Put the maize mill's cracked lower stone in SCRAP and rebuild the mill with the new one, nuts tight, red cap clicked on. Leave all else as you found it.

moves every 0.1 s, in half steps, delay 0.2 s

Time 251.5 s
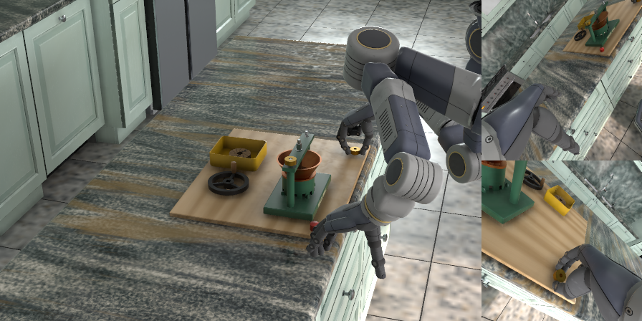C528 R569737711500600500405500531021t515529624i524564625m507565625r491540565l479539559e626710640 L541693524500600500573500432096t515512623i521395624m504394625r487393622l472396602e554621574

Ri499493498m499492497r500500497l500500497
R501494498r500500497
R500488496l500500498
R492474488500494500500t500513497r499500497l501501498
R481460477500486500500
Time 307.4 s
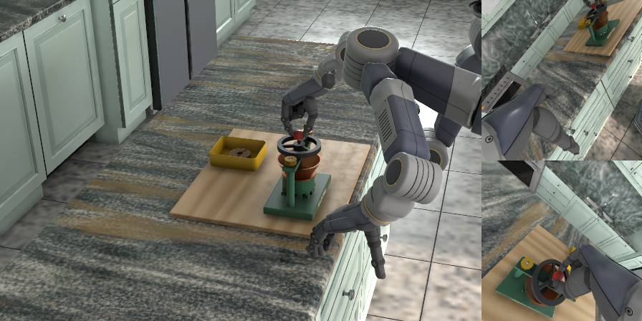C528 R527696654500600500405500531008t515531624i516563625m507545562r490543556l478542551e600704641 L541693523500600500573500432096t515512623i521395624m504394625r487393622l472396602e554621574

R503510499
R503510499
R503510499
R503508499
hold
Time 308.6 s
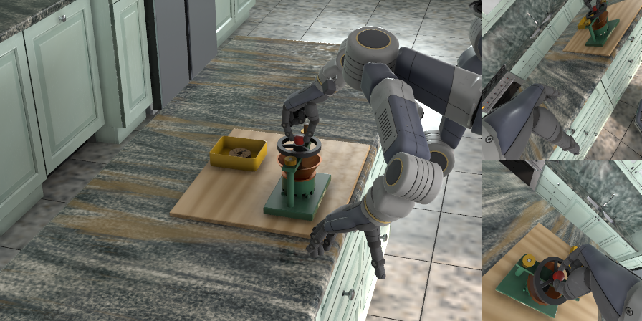C528 R527699654500600500405500531010t515530624i516564625m507545562r490543556l478542551e603705640 L541693523500600500573500432096t515512623i521395624m504394625r487393622l472396602e554621574

hold
Rm500499504r500499502l500499501
Rt500499500i499501500m500499506r500498506l501498505
R502490501t500499500m500500506r500499505l500499503
R502480501m500500506r500499503l501499505
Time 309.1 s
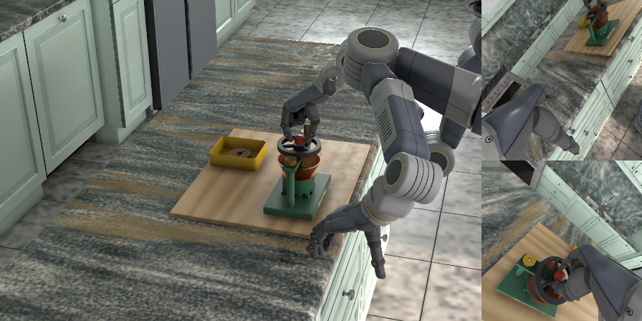C528 R527700654500600500405500531014t515527624i516567625m507544566r490542558l478541553e604705640 L541693523500600500573500432096t515512623i521395624m504394625r487393622l472396602e554621574

R502478501m499501504r500498504l501499504
R502482501m500500502
R502488501m500500502r500499503l500500502
Rm500500502r500500502l500500501
Rl500500501
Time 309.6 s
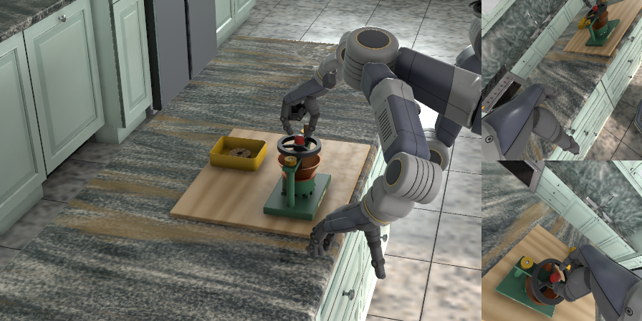C528 R527695655500600500405500531015t514526624i515568625m507544571r490539564l479539559e600704641 L541693523500600500573500432096t515512623i521395624m504394625r487393622l472396602e554621574

Rt500504500i500496500m500500502r500501501
hold
Ri500495500
Rt500503500i500495500
Ri500495500
Rt500503500i500495500
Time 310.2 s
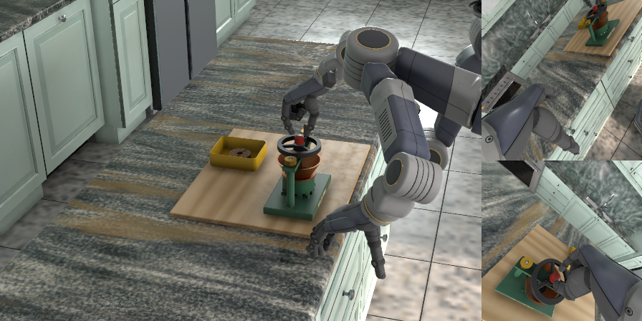C528 R527695655500600500405500531009t515530624i515564625m507544574r490540566l479539560e600704641 L541693523500600500573500432096t515512623i521395624m504394625r487393622l472396602e554621574

Rt500503500i500495500
Ri500495500
Rt500503501i501495500
Rt500503501i501494500
Rt500504500
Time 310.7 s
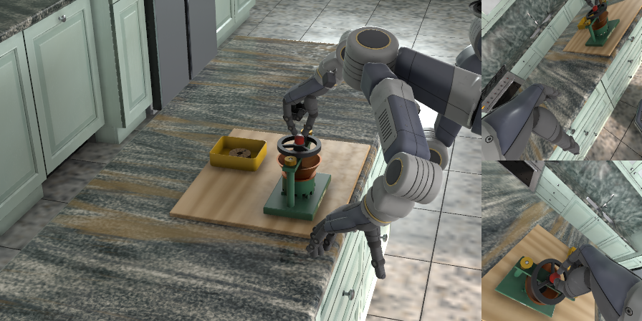C528 R527695655500600500405500531001t515534624i516556626m507544574r490540566l479539560e600704641 L541693523500600500573500432096t515512623i521395624m504394625r487393622l472396602e554621574

Rt500506500
Rt500506500
R503502499t500505500
R503506499t501505498i501495498
R503510499t501505498i501494498m500499498r500500498l500500498
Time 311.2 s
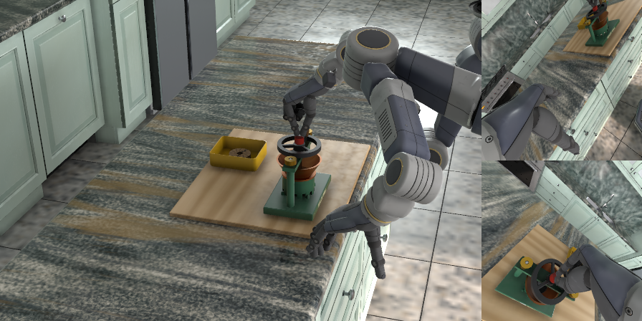C528 R527695655500600500405500531000t515540625i517552626m507544574r490540566l479539560e600704641 L541693523500600500573500432096t515512623i521395624m504394625r487393622l472396602e554621574

R502516501501500498500t501508497i502490497m500500497r500500497
R503522499m500500497l500500497
R503528499m500500497r500501498
R502532501r500501498
R504534502
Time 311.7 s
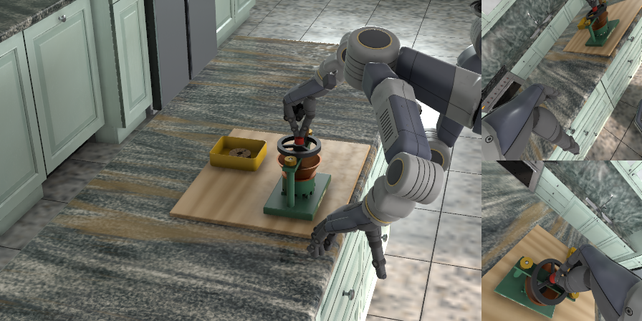C528 R527696655498600501405498532000t515540625i518551626m507544571r490540563l478539557e601704641 L542693523500600500573500432096t515512623i521395624m504394625r487393622l472396602e554621574

hold
hold
R504528502
R504524502
R504514502
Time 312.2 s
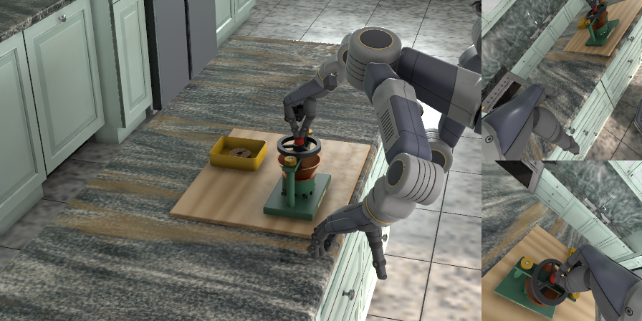C528 R527696655498600501405498532000t515540624i518552626m507544570r490541561l478539556e601704641 L542693523500600500573500432096t515512623i521395624m504394625r487393622l472396602e554621574

R504502502
R504484502
R506464502t501507498m500500499l501501499
R511454511499502502500t500497500i499503501m500500501r500500501l501500500
R518458525500506500500t500478501i497523502m500500503r500500502l500500502
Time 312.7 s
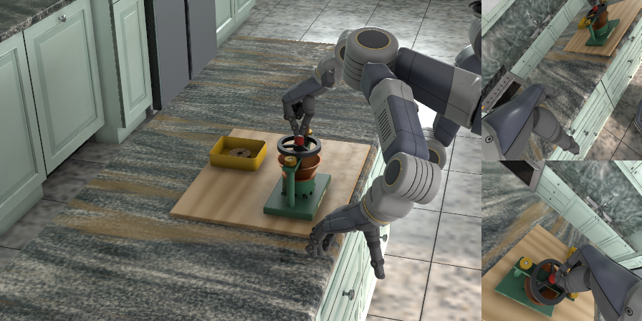C528 R527692655500600500405500531000t515540625i518550625m507544569r490541561l479540556e597703641 L541693524500600500573499432096t515512623i521395624m504394625r487393622l472396602e554621574

R527474546500510500500t500466500i497537500m500500505r500498503l500499503
R532488563500514500500t500470499i498534498r500499503
R538496576500516500500l500500502
R541498579500518500500i500508498r500500502
R543500580500518500500i500502500
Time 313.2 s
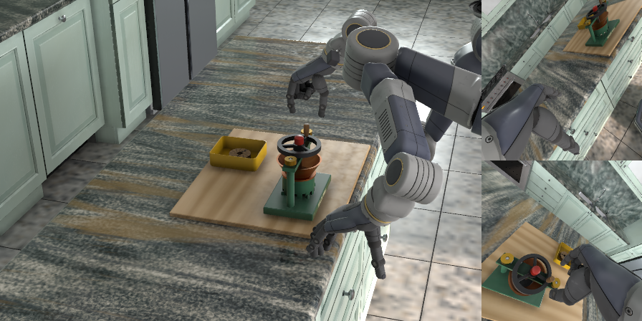C528 R534686669500600500409500541044t515507624i515587625m507544574r490540565l479539559e594701645 L541693523500600500573500432096t515512623i521395624m504394625r487393622l472396602e554621574

R542500578502516501500
R539498574503516499500
R535498566501516498500
R526500547500512500500
R516500530
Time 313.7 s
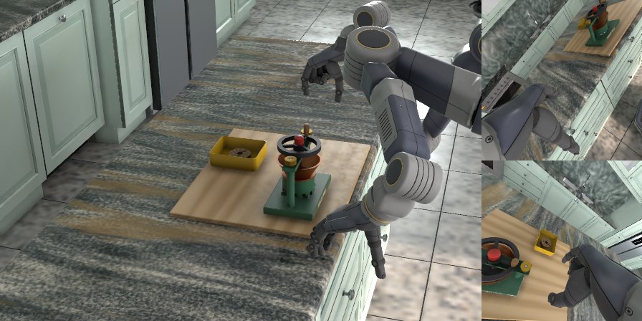C528 R545686690500600500417500556047t515504624i515589625m507544574r490540566l478539560e596700651 L542693524500600500573500432096t515512623i521395624m504394625r487393622l472396602e554621574

R508498512500502500500
R504498502
hold
hold
hold
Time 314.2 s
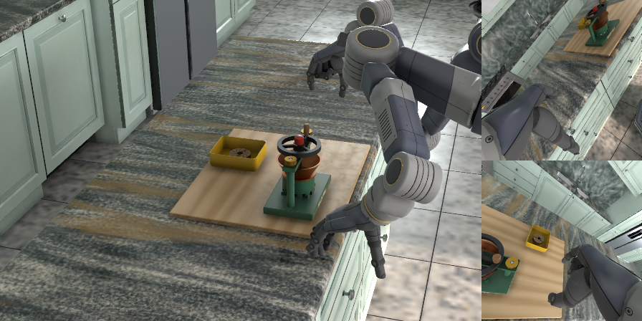C528 R547686694500600500418500558047t515505624i515589625m507544574r490540566l478539560e596700653 L541693524500600500573500432096t515512623i521395624m504394625r487393622l472396602e554621574

hold
hold
hold
R503498499
hold
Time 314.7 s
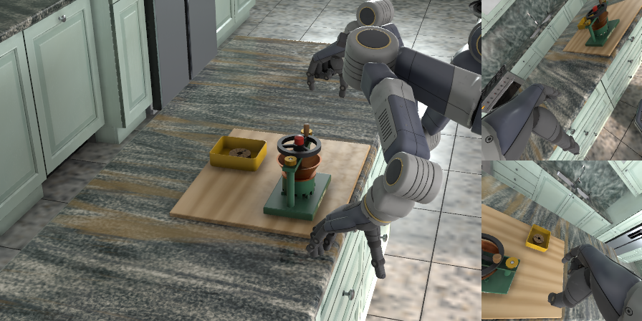C528 R547686694500600500418500558047t515505624i515589625m507544574r490540566l478539560e596700653 L541693524500600500573500432096t515512623i521395624m504394625r487393622l472396602e554621574

done
